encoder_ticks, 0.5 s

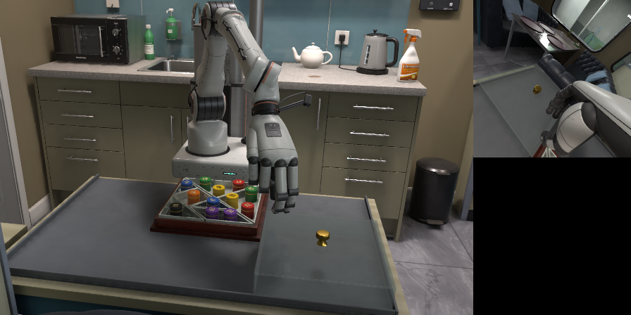R joints -25 23 88 -18 40 2, 694 301 904, -2 -1 -100, 95 30 -2, 42, tips 21 35 176, 34 98 178, 9 98 178, -14 58 94, -30 56 84. Torso joints 373. Base. Camera 1637 336 1363, -93 -13 -36, -15 99 2
1762,2305,3047,1840,2499,2075,42,21,35,176,34,98,178,9,98,178,-14,58,94,-30,56,84,373,0,0,2048

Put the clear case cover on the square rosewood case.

1705,2520,2734,1778,2609,2107,42,21,35,176,34,97,178,9,98,178,-14,58,93,-31,56,85,373,0,0,2048
